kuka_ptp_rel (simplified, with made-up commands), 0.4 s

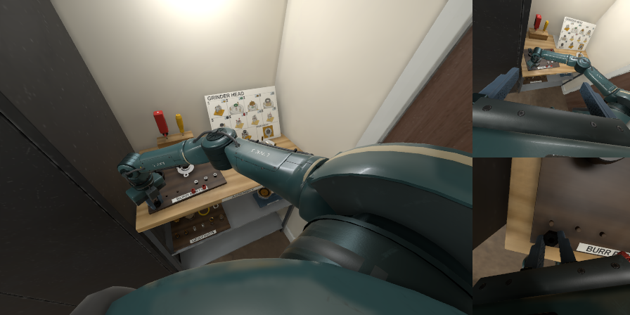R joints 76 1 -102 46 -92 72 32, 555 -19 27, 0 -1 -100, 27 -96 0, 23. L joints 114 64 -41 121 -60 91 44, 295 182 587, 54 -59 -60, -60 -77 21, 110. Torso joints 488. Base. Head -38 42. Camera 95 -52 573, 58 -46 -67, -62 -78 0

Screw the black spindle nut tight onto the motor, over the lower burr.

R: PTP_REL {A1 5.35, A2 8.11, A3 1.07, A4 13.06, A5 0.65, A6 2.96, A7 3.16}
R: GRIP(17.0)
L: PTP_REL {A1 0.06, A2 -0.10, A3 -0.03, A4 0.01, A5 -0.04, A6 0.01, A7 0.09}
